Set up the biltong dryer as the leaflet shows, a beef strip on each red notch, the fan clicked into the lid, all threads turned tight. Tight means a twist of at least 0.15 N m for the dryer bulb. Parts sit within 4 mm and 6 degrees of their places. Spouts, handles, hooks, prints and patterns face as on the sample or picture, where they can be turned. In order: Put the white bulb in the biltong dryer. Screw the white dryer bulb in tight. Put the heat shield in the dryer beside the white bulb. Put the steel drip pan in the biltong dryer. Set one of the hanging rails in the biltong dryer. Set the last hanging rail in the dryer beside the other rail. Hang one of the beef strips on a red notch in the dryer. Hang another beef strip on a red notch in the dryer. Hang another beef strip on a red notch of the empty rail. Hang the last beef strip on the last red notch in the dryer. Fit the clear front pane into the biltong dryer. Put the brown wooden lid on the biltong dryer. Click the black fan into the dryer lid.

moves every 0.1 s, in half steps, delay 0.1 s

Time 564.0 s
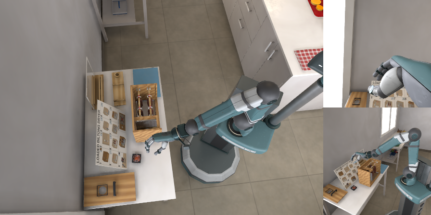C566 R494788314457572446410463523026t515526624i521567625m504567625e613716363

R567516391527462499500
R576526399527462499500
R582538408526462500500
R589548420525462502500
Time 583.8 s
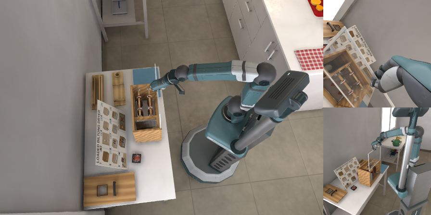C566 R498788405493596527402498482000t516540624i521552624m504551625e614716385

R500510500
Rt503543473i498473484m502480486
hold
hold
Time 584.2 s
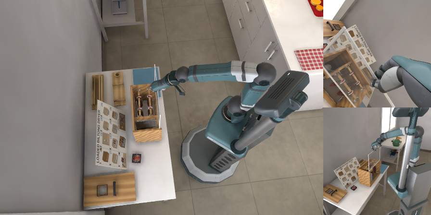C566 R498790405492596528402497481000t515540624i521552624m504551625e614716385

R502500501
R501502503
R501506503501500498500
R500510500
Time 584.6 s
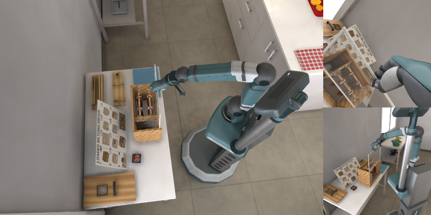C566 R498791405492596528402497481000t515540624i521552625m504551625e613716385

R500512500
R500510500
R502506501
hold
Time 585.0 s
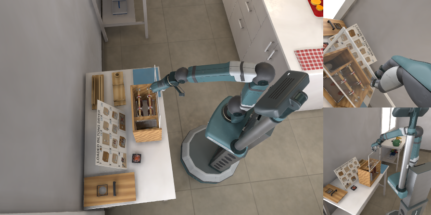C566 R498793405492596528402498481000t515540624i521552625m504551625e612716386

hold
hold
R499496497
R499494497500500500500
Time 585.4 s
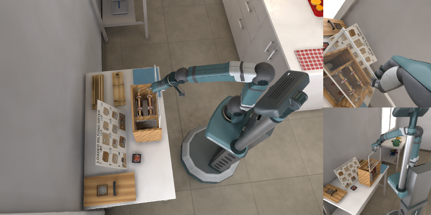C566 R498794406492596528402498481000t515540624i521552625m504551625e612716386

R501492496
R501494496
R501496496498500499500
R501496496
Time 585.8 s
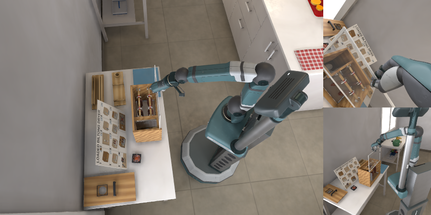C566 R498793405492596528402498481000t515540624i521552625m504551625e613716385

hold
hold
hold
hold
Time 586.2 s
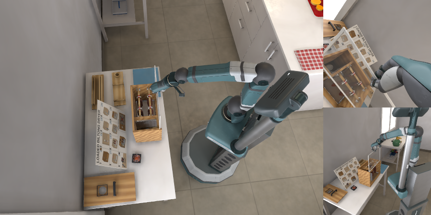C566 R498792404493596528402498481000t515540624i521552625m504551625e613716385

hold
R501500498
R501502498
R500504500
R500504500
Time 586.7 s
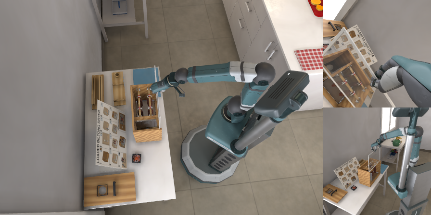C566 R498793404493596527402498481000t515540624i521552625m504551625e613716386

R502506501
R502506501
hold
R500500500
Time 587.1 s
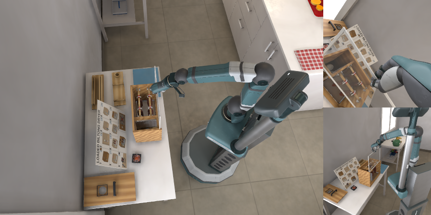C566 R498794404493596528402498481000t515540624i521552625m504551625e612716386

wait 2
Rt502543473
hold
R500500500
R500512500
R502526501
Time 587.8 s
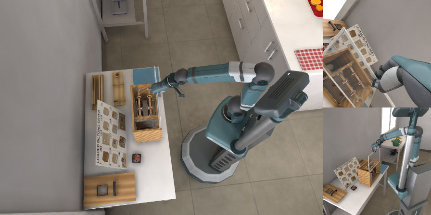C566 R498795404493596528402498481000t515540624i521552625m504551625e612716386

R502532501
R502534501501500503500
R502538501
R502542501
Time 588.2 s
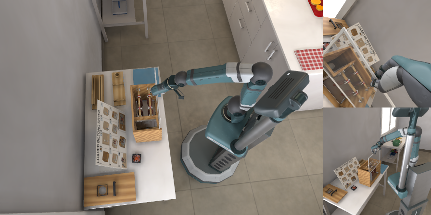C566 R498801404492596528402497481000t515540624i521552625m504551625e610716386

R500544500
R500546500
R500548500
R502548501
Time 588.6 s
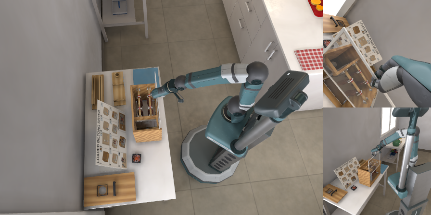C566 R498811405492596528402497481000t515540624i521552625m504551625e605716387

R502548501
R502550501
R501550503
R499552502
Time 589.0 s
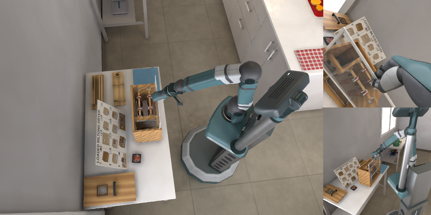C566 R498823405492596528402497481000t515540624i521552625m504551625e596717388

R500552500
R502552501
R501548503
R502548501
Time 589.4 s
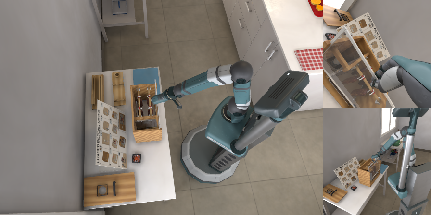C566 R498833405492596528402497481000t515540624i521552625m504551625e589719389

R502544501
R499542502
R499536502
R502530501
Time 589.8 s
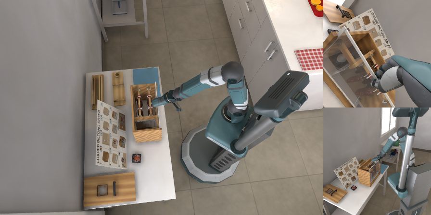C566 R498844405492596528402497481000t515540624i521552625m504551625e581722391

R502516501500498500500
Rm502479485
R500498500500500500500
hold
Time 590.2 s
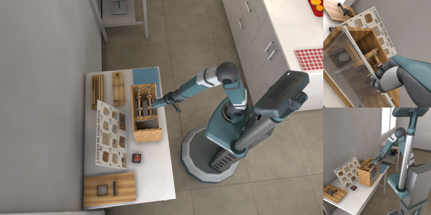C566 R498848405492596528402497481000t515540624i521552625m504551625e577723392

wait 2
R502504501
R502512501
R502514501
R500510500
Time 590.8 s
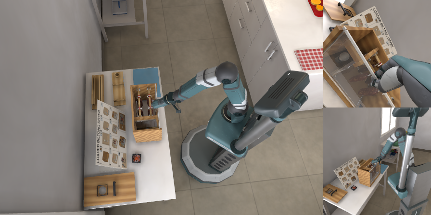C566 R498850405492596528402498481000t515540624i521552625m504551625e575724392

R500506500
R502504501
hold
hold
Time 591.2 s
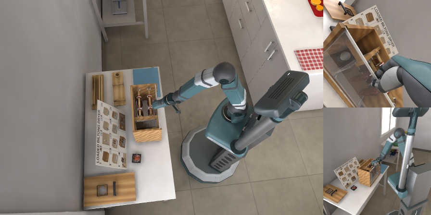C566 R498851405492596528402497481000t515540624i521552625m504551625e574725392

Rt502542474i498474484
hold
R500500500t500533482i498480489m501484489
Rt499512496i500493497m500494497
Rt500499500i500501500m500501500
Rt500497500i499503500m500503500
Rt499495500i499505500m500505500
Rt500489500i500512500m500514499
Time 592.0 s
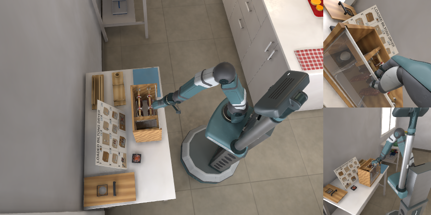C566 R498851405492596528402497481002t515537624i521555625m504554625e574725392

Ri500511500m500512500
Rt500494500i500507500m500508500
hold
hold
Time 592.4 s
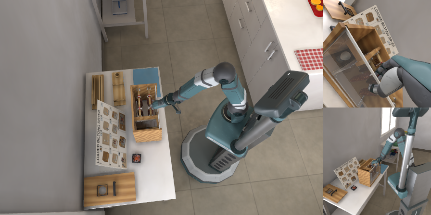C566 R498851405492596528402497481023t515528624i521566625m504566625e574725392

hold
hold
R500484500t500499500
R499464502
R501442503
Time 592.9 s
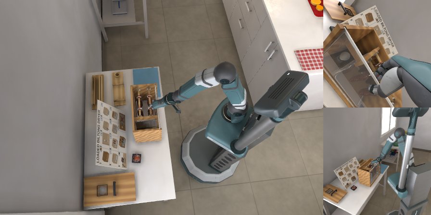C566 R498849405492596528402498481023t515528624i521566625m504566625e575724392

R500432507498502499500
R488438533491516492500
R476452558484528485500
R472470568483530482500
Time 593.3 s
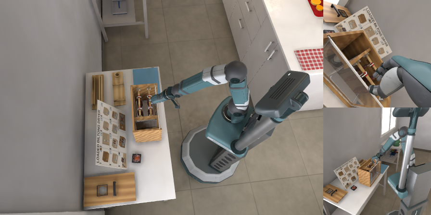C566 R496835412500597523400502492024t515527624i521566625m504566625e585720392

R476482561487528484500
R485490545491520489500
R492492531494514494500
hold
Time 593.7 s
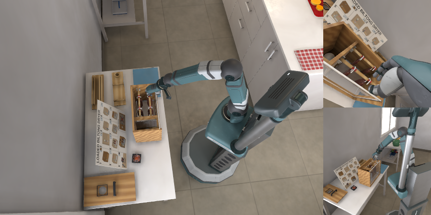C566 R492833420512598515401511506024t515527624i521566625m504566625e581722395

hold
R501500503500500500500
hold
B499500501
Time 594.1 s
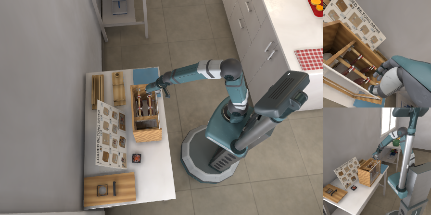C566 R492832422512598514401511508024t515527624i521566625m504566625e581722395

B494500509
R501500498 B484500523
R503498495 B473499540
R504496493 B464498554
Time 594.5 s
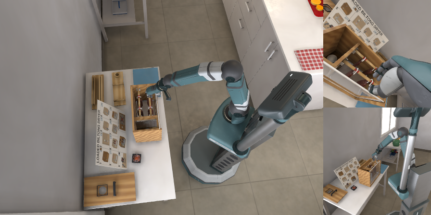C566 R495833410512598514401512502024t515527624i521566625m504566625e585722389

B457497564
B452497568
B451497569
B454497566
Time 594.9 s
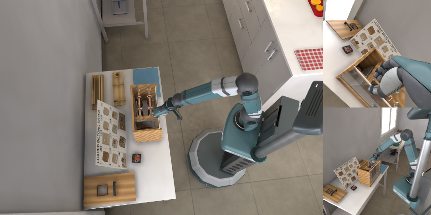C566 R508832374509598516402511482024t515527624i521566625m504566625e601722372

R500500500 B459498560
B466498547
B476499534
R496502502 B488499517
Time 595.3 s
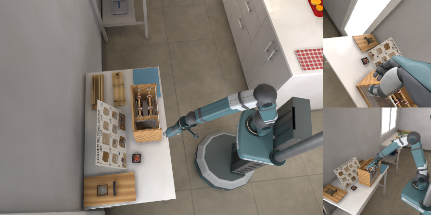C566 R522832351506598517406511468024t515527624i521566625m504566625e612722363

R495502504 B500500507
B511500510
B522500521
B533501533
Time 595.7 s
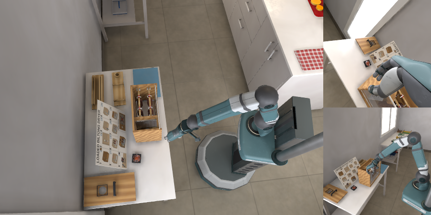C566 R522832347505598517407511465024t515527624i521566625m504566625e614722361

R497502498 B542501544
B551502552
B558503558
B563503564
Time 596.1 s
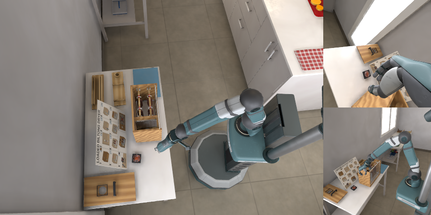C566 R506832330503598518412511453024t515527624i521566625m504566625e597722357

B566504566
R501500498 B568504569
B568504568
B566504566
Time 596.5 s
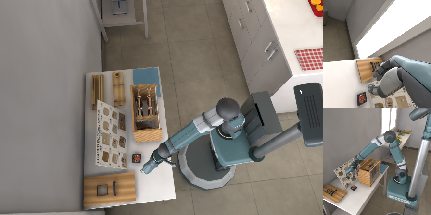C566 R485833298499598518425511435024t515527624i521566625m504566625e565722342

B562504563
B557503556
B550503548
B541502541
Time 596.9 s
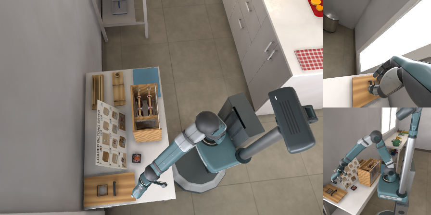C566 R474833270496598518438512423024t515527624i521566625m504566625e546722328

R502498501 B532502531
B522501520
R501498503 B510501509
hold
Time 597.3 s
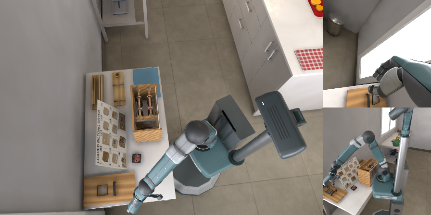C566 R470833258495598518443512419024t515527624i521566625m504566625e538722321

hold
hold
R498502499
hold
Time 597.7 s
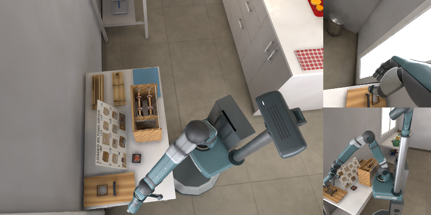C566 R471832259495598518443511419024t515527624i521566625m504566625e539722321

hold
hold
hold
R487512506501506496500 B500500500
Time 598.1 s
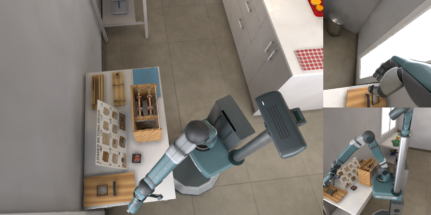C566 R471833259495598518443511419024t515527624i521566625m504566625e539722321

R472524513502514489500
R451544523504524483500
R432558530505534477500
R420572538506542473500
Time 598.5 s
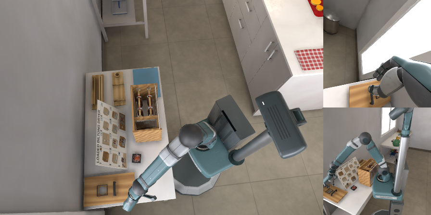C566 R462841263510597520432521430024t515527624i521566625m504566625e528728317

R411578544507546471500
R407582547507546471500
R407584547509546472500
R409584548508546474500
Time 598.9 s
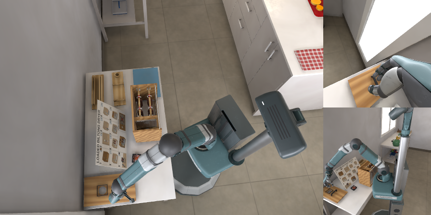C566 R444858272537591518419541458024t515527624i521566625m504566625e507744312

R411580547508544474500
R424570543507538478500
R437558533507532483500
R456540524505522489500
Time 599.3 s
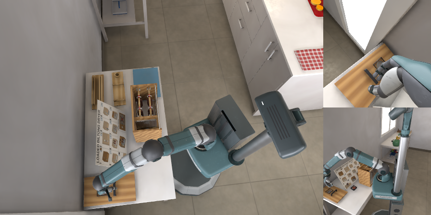C566 R429873280557582509419557485024t515527624i521566625m504566625e491767313

R472526513503514492500
R487512506
hold
R500498500
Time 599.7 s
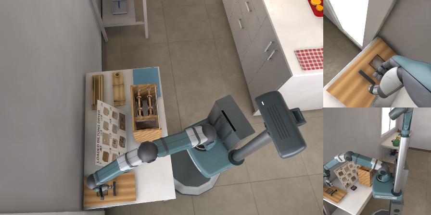C566 R425877282560580507421561491024t515527624i521566625m504566625e488774313

hold
R500502500
R499512502
R497524501
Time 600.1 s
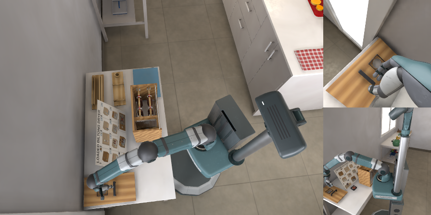C566 R425877282560580507421560491024t515527624i521566625m504566625e488774313

R496534502
R495540504
R495534504
R496522502
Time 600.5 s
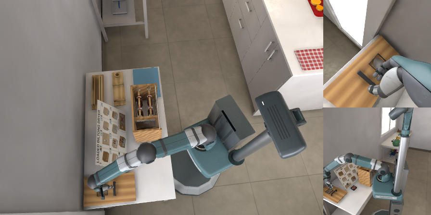C566 R424885282560580507421560491024t515527624i521566625m504566625e486780313

R500512500
hold
R500500500
hold
R500502500500502500500
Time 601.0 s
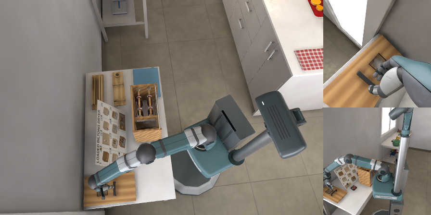C566 R424886282560580507421560491024t515527624i521566625m504566625e486781313

R500514500
R502530501
R508542503
R517548504
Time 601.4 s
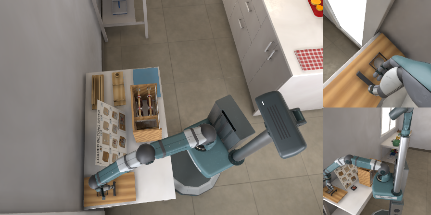C566 R424892283560580507421560492024t515527624i521566625m504566625e485785313

R521540502
R519528500
R516520501
R513514502
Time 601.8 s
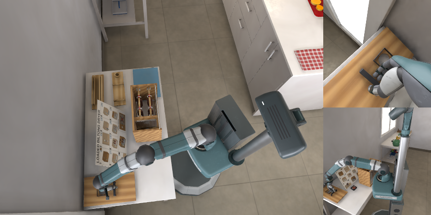C566 R428899283560580506421560492024t515527624i521566625m504566625e485786312

R509508501
hold
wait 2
Rt500505500i500497500m500496500
hold
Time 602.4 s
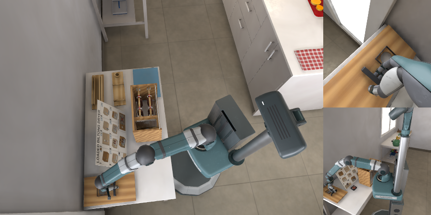C566 R429900283560580506421560492024t515527624i521566625m504566625e485786312

Rm500495500
Rt500504500i500497500m500495500
Rt500504500m500495500
Ri500497500m500495500
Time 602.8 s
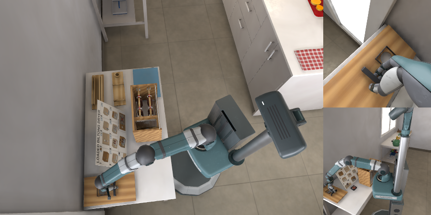C566 R429900283560580506421560492014t515532624i521563625m504561625e485786312

Rt500504500i500497500m500495500
Rt500504500i500497500m500501500
Rt500504500i500501500
Rt501507497i500496498m500496498
R500500500t503525488i499483493m501488495
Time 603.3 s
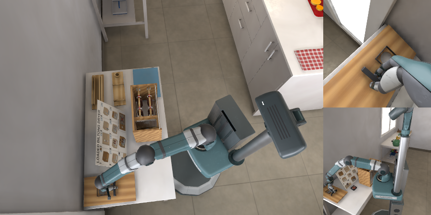C566 R429900283560580506421560492008t515537625i521560625m504558626e485786312

Rt506540476i499472486m501482492
R500500500t506539474i498470484m501483491
R502500501t506533477i499474485m501490494
R504502501i499472485m501492496
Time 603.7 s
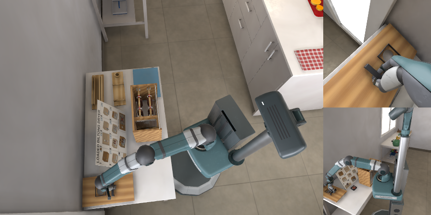C566 R430900283560580506421560492000t516550619i521556623m504548621e485786312

R504502501t506530479
R504502501i498471484
R504502501t507530479
R504502501m502492497
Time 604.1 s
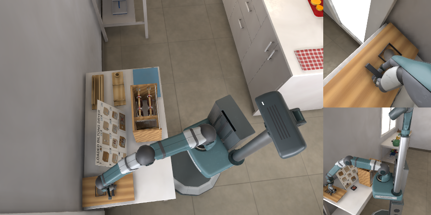C566 R431901283560580507421561492000t515551618i521555624m503546621e485786312

hold
R502500501m502492496
Ri498470483m500491494
hold
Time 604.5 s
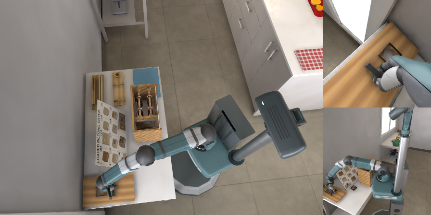C566 R431902283560580507421561492000t515552618i521556624m504546622e485786312

Rt507530479m501492495
hold
hold
R500488500
